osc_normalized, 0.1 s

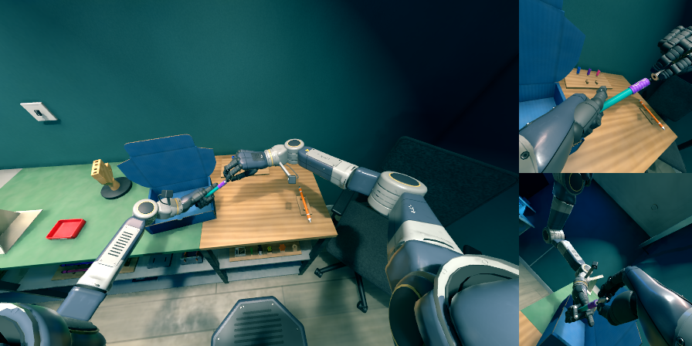R 504 58 1031, -3 74 -67, -25 64 72, 7, tips 15 35 124, 24 58 125, 7 57 125, -10 43 56, -22 42 51. L 482 120 904, -19 -85 -49, -98 18 7, 0, tips 54 -100 78, 23 -46 56, 6 -43 52, -12 -41 46, -28 -38 49. Base. Head -5 48. Camera 113 -6 1484, 66 -6 -74, -9 -100 0

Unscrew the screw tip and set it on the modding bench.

[0.000, -0.021, 0.016, -0.004, 0.111, -0.102, 1.00, 0.000, 0.000, 0.000, 0.000, 0.000, 0.000, 0.000, 0.000, 0.000, 0.000, 0.000, 0.000, 0.000, 0.000, 0.000, 0.000, 0.000, 0.000, 0.000, 0.000, 0.000, 1.00, 0.000, 0.000, 0.000, 0.000, 0.000, 0.000, 0.000, 0.000, 0.000, 0.000, 0.000, 0.000, 0.000, 0.000, 0.000, 0.000, 0.000, 0.000, 0.000, 0.000]
